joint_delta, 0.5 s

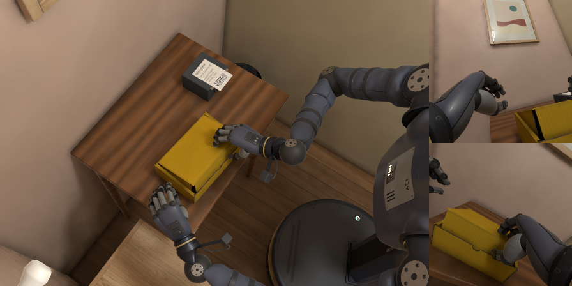R joints 35 28 -66 118 -19 -93 89, 533 -98 116, 48 2 -88, 82 -37 44, 43, tips 16 19 124, 21 76 125, 4 79 125, -13 77 121, -28 75 110. L joints 26 17 -20 72 -52 38 102, 653 71 156, 40 -83 -39, -52 15 -84, 12, tips 15 -33 125, 21 -60 125, 4 -60 125, -12 -61 122, -28 -63 110. Torso joints 719. Base. Camera 493 411 1264, 6 -41 -91, -98 -21 3

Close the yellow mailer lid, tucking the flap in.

R491494526508561488488528t499485500i500513500m499513500r500513500l500515499 L662533376409416578532499t500499499i500500500m500500500r500501500l500500500 B500500500
